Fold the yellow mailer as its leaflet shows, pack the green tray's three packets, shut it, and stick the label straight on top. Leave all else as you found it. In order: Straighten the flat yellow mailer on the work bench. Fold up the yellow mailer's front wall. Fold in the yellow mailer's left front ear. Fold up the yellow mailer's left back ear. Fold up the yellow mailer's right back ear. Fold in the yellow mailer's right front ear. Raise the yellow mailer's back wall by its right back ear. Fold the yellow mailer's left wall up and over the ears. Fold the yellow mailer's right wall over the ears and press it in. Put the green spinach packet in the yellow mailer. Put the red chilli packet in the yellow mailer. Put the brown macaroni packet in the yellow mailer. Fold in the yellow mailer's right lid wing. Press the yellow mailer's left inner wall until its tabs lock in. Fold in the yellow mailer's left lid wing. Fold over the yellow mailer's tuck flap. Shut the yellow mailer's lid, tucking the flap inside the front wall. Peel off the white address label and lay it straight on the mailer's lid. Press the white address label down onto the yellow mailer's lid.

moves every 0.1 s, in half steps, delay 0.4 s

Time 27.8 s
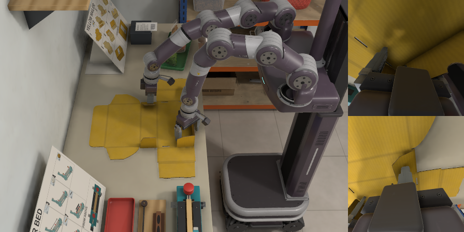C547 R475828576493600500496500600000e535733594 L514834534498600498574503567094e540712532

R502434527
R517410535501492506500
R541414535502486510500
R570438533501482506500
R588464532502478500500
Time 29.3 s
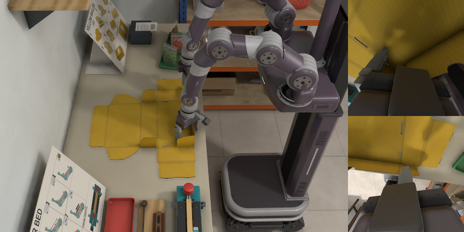C547 R517812592494600499463499593000e550694601 L514834534498600498574503567094e540712532

R510584516500472498500
R476578508500472500500
R455548501500476500500
R442518497500482500500
R425500500500482500500
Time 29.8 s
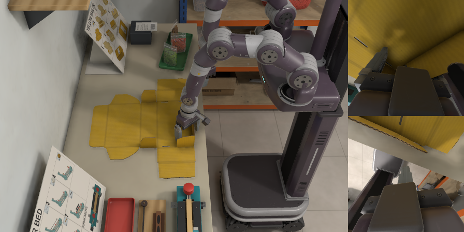C547 R536823599500600500443500582000e550695602 L514834534497600498574503567094e540712532

R419498501500482500500
R425498486500480502500
R437500464500480502500
R454500446500480502500
R467498438500480500500
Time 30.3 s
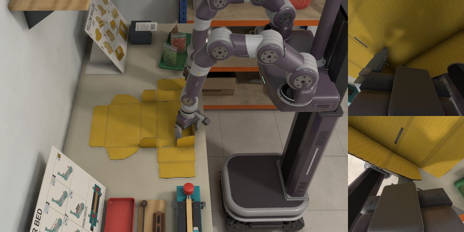C547 R522831600501600500427501569000e542707603 L514834534497600498574503567094e540712532

R488498433500480500500
R507500428500480502500
R522500435500480502500
R528500448500480500500
R528500466500480500500
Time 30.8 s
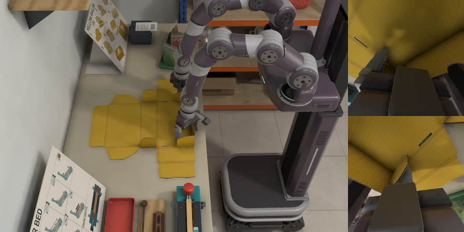C547 R509831589501600500416501554000e540712598 L514834534498600498574503567094e540712532

R521502481498480500500
R515502492498480498500
R506502503500480498500
R484502526502482498500
R459500552502480500510
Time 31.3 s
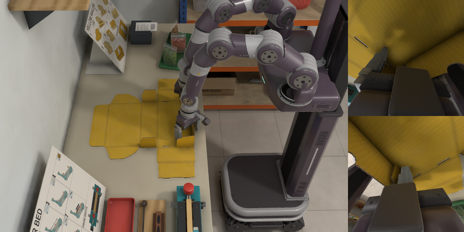C547 R515831575499600500407499538000e544712588 L514834534497600498575503567094e540712532

R439486567500478500507
R433470564500476500519
R429444538500476500500
R429428511502478500540
R430424495501480504540
